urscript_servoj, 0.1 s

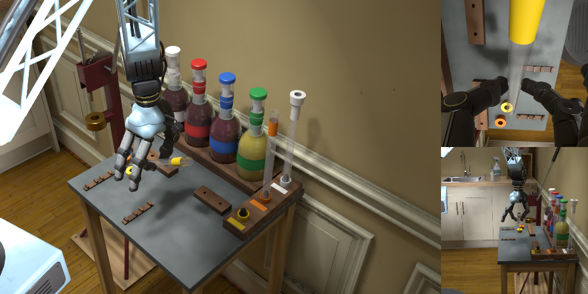R joints 22 39 31 122 -46 33 -122, 597 15 160, -1 -7 -100, -97 24 -1, 14, tips 0 -19 175, 30 102 173, 0 18 177, -30 100 174. Torso joints 557. Camera -108 -548 935, 68 37 -63, 49 -87 1
servoj([0.3881, 0.6819, 0.5433, 2.1297, -0.8060, 0.5735, -2.1225])
rq_move(232)
set_thumb([0.000, -0.019, 0.175])
set_index([0.030, 0.102, 0.173])
set_middle([0.000, 0.018, 0.177])
set_ring([-0.030, 0.100, 0.174])
set_torso([0.557])

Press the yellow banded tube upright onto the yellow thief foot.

servoj([0.2755, 0.6671, 0.4528, 2.0669, -0.8565, 0.7735, -2.0644])
rq_move(255)
set_thumb([0.000, 0.011, 0.159])
set_index([0.030, 0.095, 0.176])
set_middle([0.000, -0.029, 0.148])
set_ring([-0.030, 0.096, 0.176])
